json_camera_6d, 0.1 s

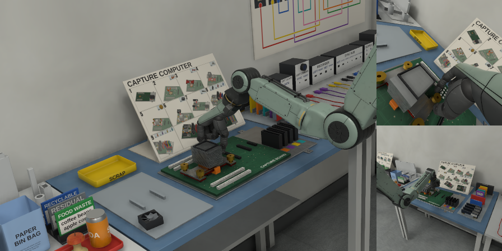R 84 74 1570, 12 93 35, -82 -11 56, 13, tips 12 33 149, 29 77 150, 9 54 84, -14 49 75. Base. Camera 1493, -11 -93 -36
{"arm": {"position": [0.084, 0.074, 1.570], "rotation": [-0.563, 0.350, -0.749, -0.818, -0.110, 0.564], "gripper": 0.013, "thumb": [0.012, 0.033, 0.149], "index": [0.029, 0.077, 0.150], "middle": [0.009, 0.054, 0.084], "ring": [-0.014, 0.049, 0.075]}, "base": [0.000, 0.000, 0.000]}

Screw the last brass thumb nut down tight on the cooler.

{"arm": {"position": [0.084, 0.074, 1.570], "rotation": [-0.563, 0.350, -0.749, -0.818, -0.110, 0.564], "gripper": 0.002, "thumb": [0.003, 0.042, 0.149], "index": [0.038, 0.069, 0.150], "middle": [0.009, 0.054, 0.083], "ring": [-0.014, 0.050, 0.074]}, "base": [0.000, 0.000, 0.000]}
